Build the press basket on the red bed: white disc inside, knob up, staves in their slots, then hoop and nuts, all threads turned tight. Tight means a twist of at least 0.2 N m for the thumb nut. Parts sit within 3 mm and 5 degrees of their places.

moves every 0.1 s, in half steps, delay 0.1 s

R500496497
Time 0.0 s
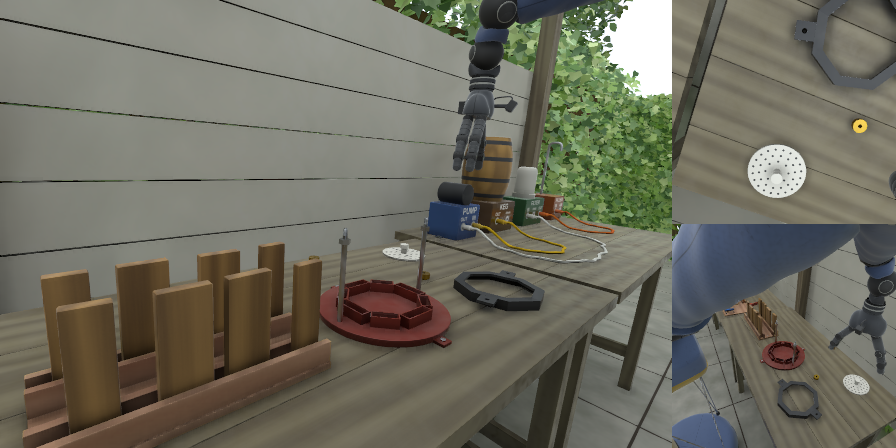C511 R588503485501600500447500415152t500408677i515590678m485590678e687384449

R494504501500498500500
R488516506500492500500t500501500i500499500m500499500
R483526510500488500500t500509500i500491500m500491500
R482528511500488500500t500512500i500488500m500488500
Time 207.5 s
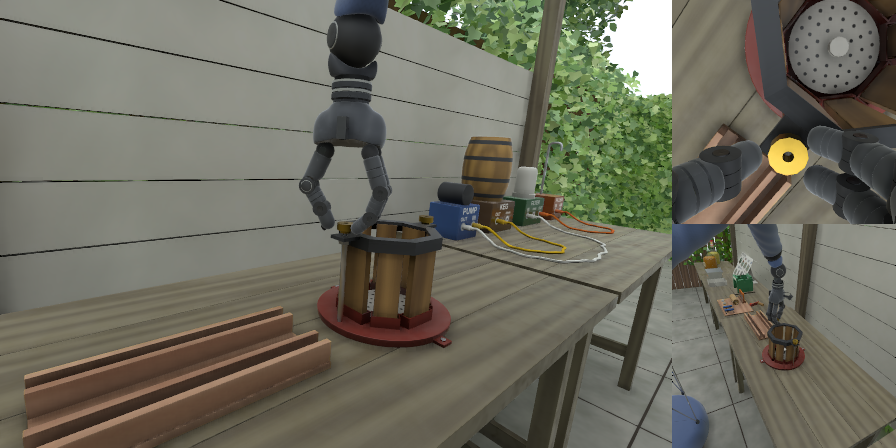C511 R505527390501600500600499492030t500473676i515526678m485526678e598382388

R504496495500406500500
R505496496500406500500
R505496496499408502500
R504496498499408502500
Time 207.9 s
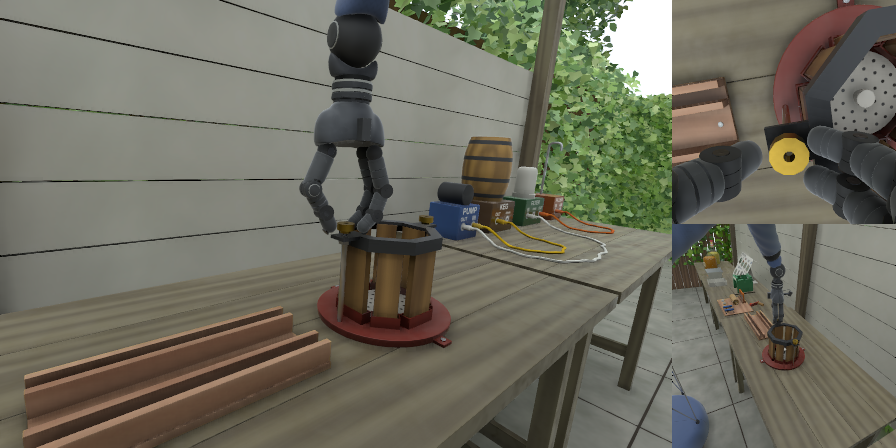C511 R505527389501600500580499560030t500473676i515526678m485526678e595376384

R504496498500406500500
R504498498500406500500t500501500i500499500m500499500e479476482
R504496498500406500500t500504500i500496500m500495500
R504496498500406500500t500504500i500496500
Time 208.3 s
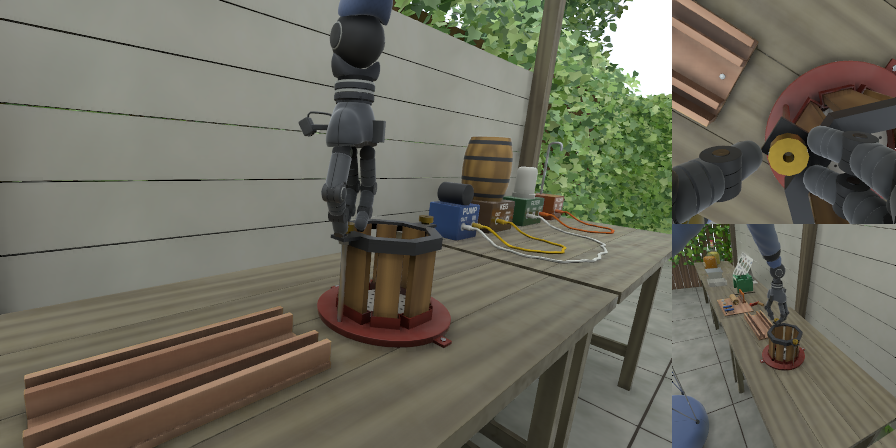C511 R506527390501600500521500598029t500474676i515525678m485525678e592370379

R506496499500424500500t500504500i500496500m500495500
R503496500500464500500t500504500i500501500m500495500
Rt500504500i500500499m500495500
Rt500499500m500495500
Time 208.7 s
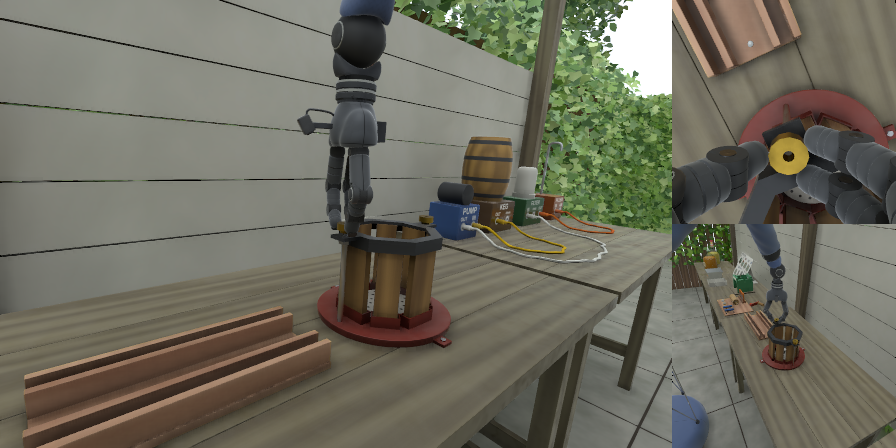C511 R506527390501600500477500597021t500478677i515524678m485519678e590367377

Rt500503499i500497499m500498499
R501498496500518500500t500515494i500489497m500490496
R499498494500556500500t500524489i500482494m500483492
R498496496502584501500t500523489i500482493m500482492
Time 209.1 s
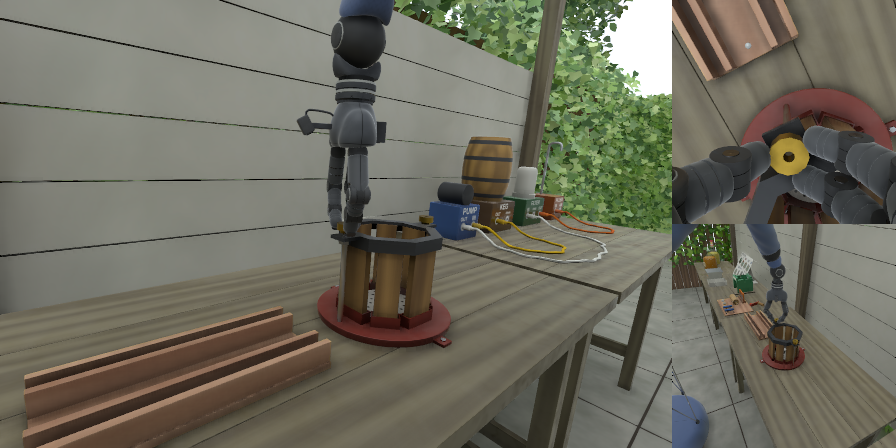C511 R506527390501600500496500600016t500481676i515522677m485517677e591369378

R498496496502594501500t500525489i500480493m500481492
R497496498500594500500t500525488i500479493m500481492
R497496498500594500500i500479492
R498496499502592501500
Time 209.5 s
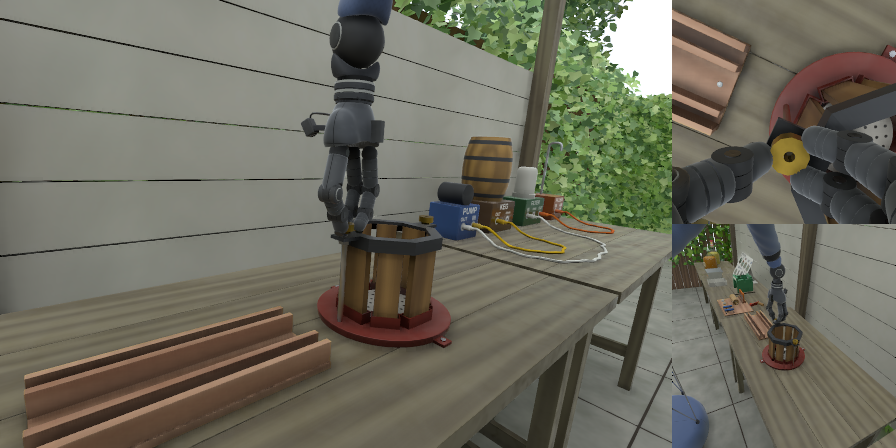C511 R506527389501600500564499577015t500481675i515521677m485516677e595375383

R498496499502592501500
R498496499500594500500
R499496502500594500500
R499496502500592500500e507526518
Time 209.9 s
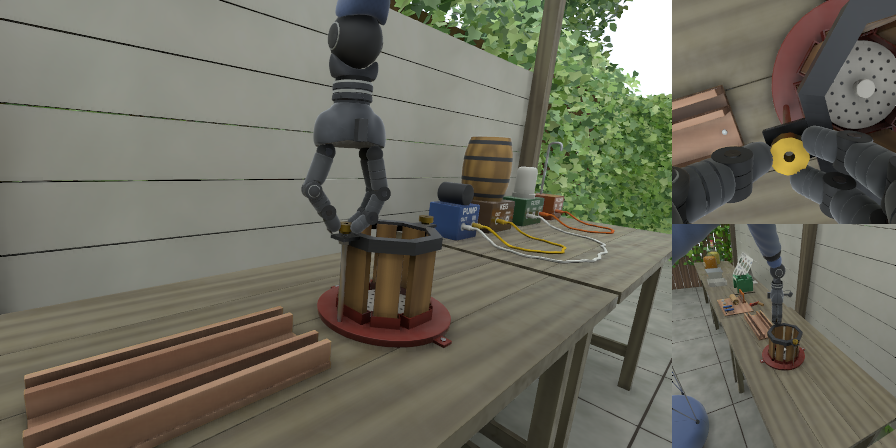C511 R505527390501600500599499516015t500481675i515521677m485516677e598381387

R500496500500592500500
R500496500502592501500
R502496501502594501500
R502496501500594500500
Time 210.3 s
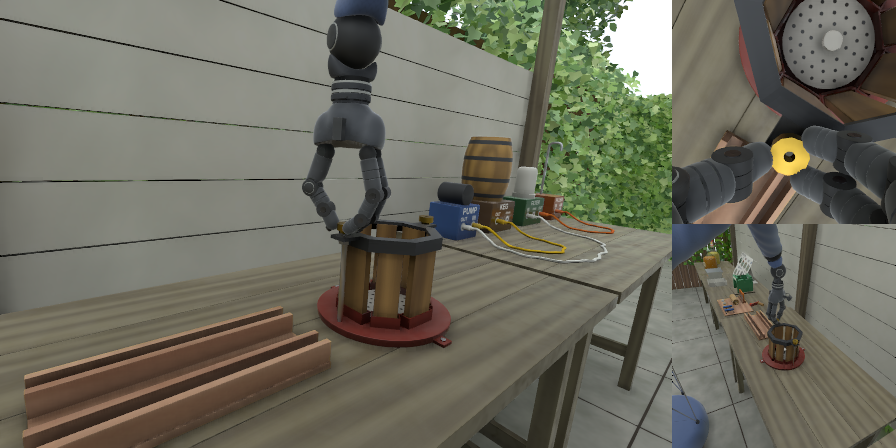C511 R504527390500600500585500447015t500481675i515521677m485516677e600386391

R502496501500594500500
R503496500500594500500
R504494501500594500500
R504494501500594500500
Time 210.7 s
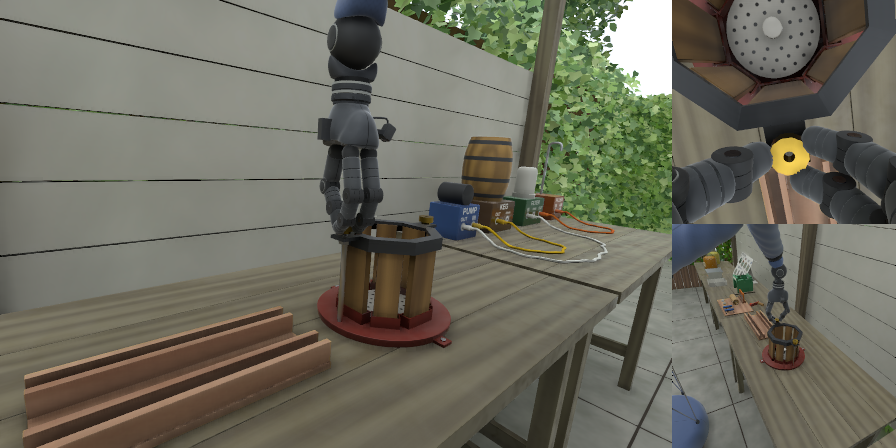C511 R505527391501600500528500404015t500481675i515521677m485516677e603392394

R504496498501594498500
R504496498503594500500
R504494498502592501500
R505494496500592500500
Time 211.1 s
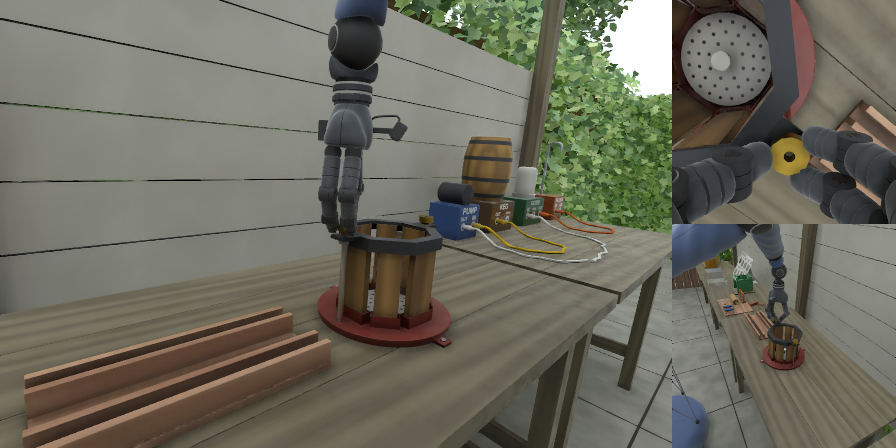C511 R505527392501600500458501409015t500481675i515521677m485516677e606398397

R505496496500594500500
R504496495500594500500
R504494495500594500500
R504496495500594500500
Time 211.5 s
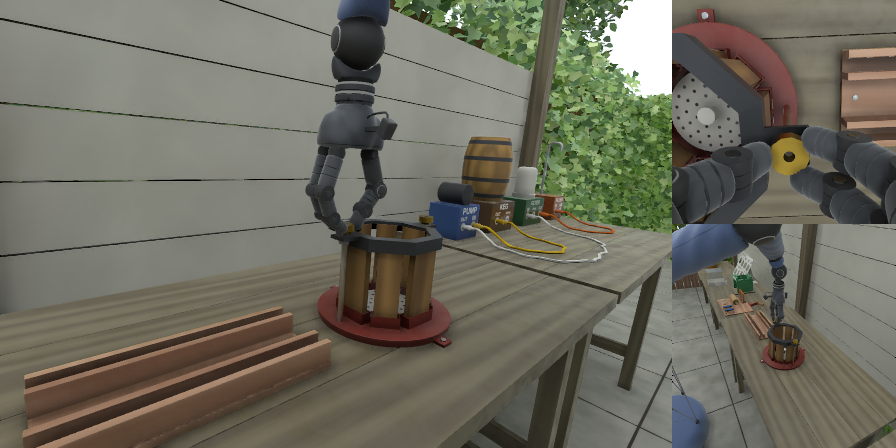C511 R506527391501600500408501460015t500481675i515521677m485516677e608403399

R504496495502594501500
R502494494503594500500
R502494494500594500500
R500496493500592500500t500513495i500489497m500491497
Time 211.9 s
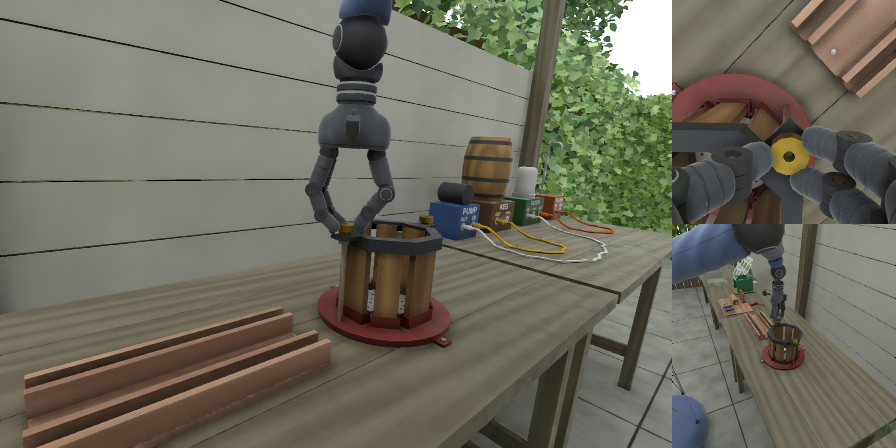C511 R507527391501600500405501531015t500481675i515521677m485516677e609407401

R499496494500592500500t500501500i500499500m500499500
R499496494500582500500t500499500i500502500m500501500e502510504
R501496496500548500500t500498500i500503500m500503500e501496498
R501496496500504500500t500498499i500504499m500504499e493474490
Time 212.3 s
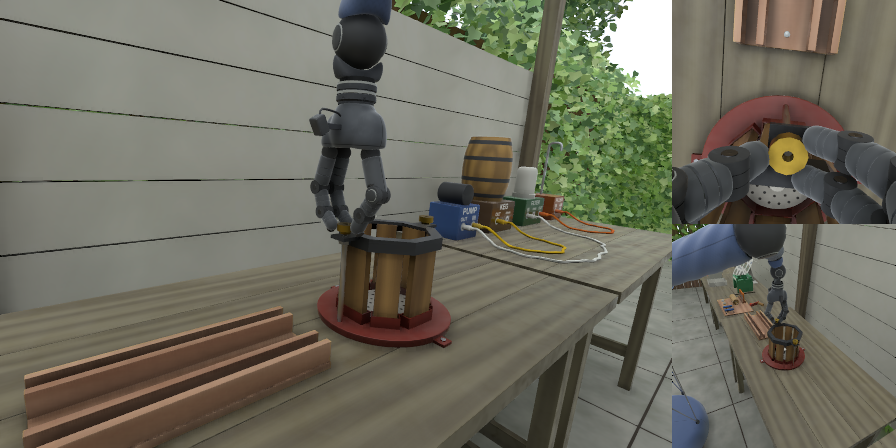C511 R507527390501600500436500577020t500478676i515524678m485518678e609408401

R501496498500458500500t500498499e494464485
R503496500500426500500t500498499i500501500m500503500
R502496501500412500500t500499500i500499500m500501500
R502498501500408500500
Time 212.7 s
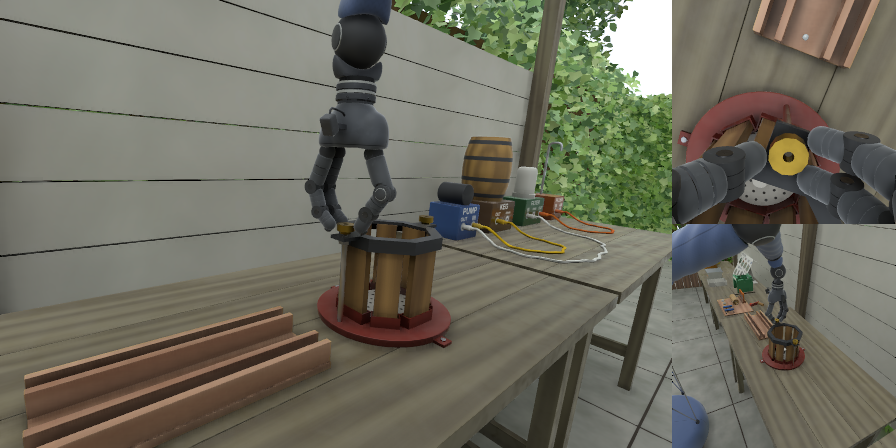C511 R506527391501600500408501540025t500476675i515526677m485521677e607401398

R500498500500406500500t500499501i500499501m500503501
R498496499500408500500t500498501i500500501m500504501
R498496499500408500500m500504501
R500496500500410500500t500498500i500501500e497500500
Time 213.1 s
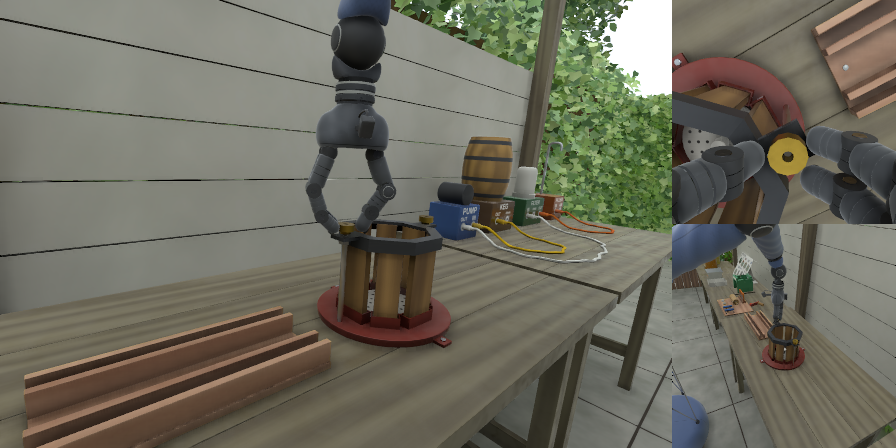C511 R506527391501600500405501469028t500474676i515525678m485524678e605396396

R498496499500412500500
R498496499500412500500t500499500m500501500
R497496498500410500500
R498496496500408500500
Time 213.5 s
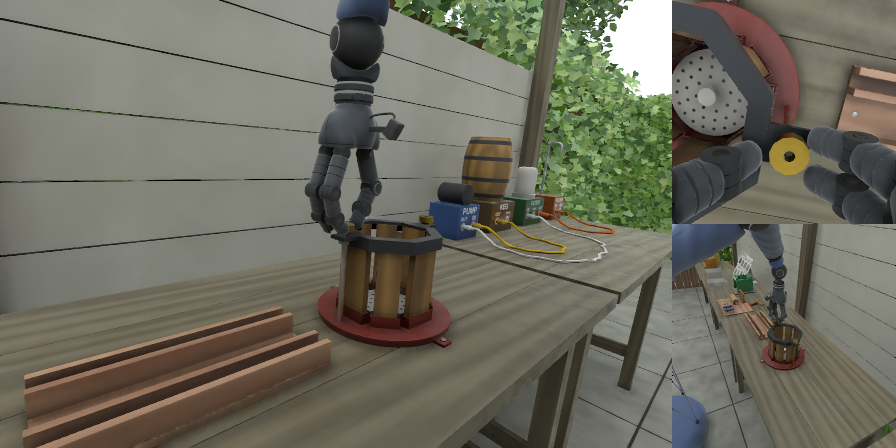C511 R505527391501600500446501416031t500473676i515526678m485526678e604393395

R500496497500406500500
R500496497500406500500
R499498494500406500500
R499498494500406500500
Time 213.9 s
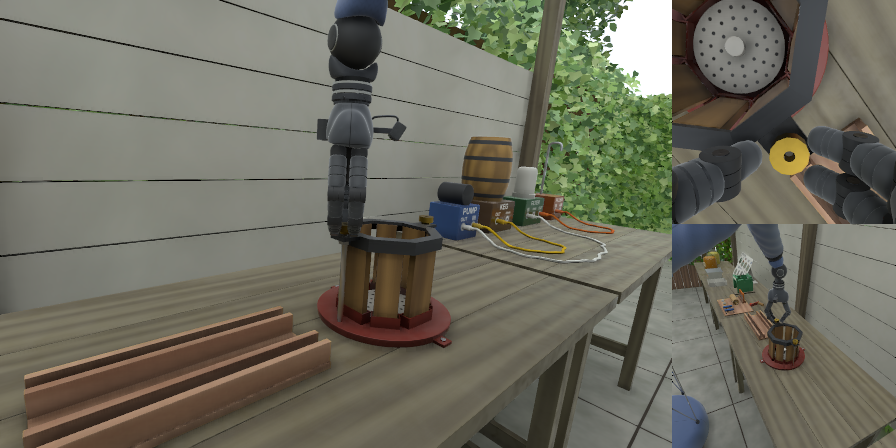C511 R505527391501600500516500401031t500473676i515526678m485526678e601388392

R499496494500406500500
R500496493500408500500
R502496494500406500500
R502496494500406500500e486478485
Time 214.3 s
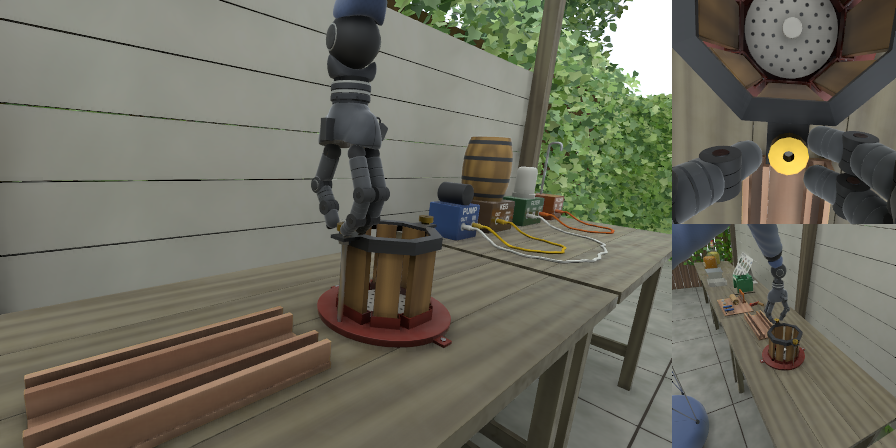C511 R505527390501600500578499437031t500473676i515526678m485526678e598383389

R502496494500406500500
R502498494499406502500
R502496497499406502500
R504496495500406500500e482476484
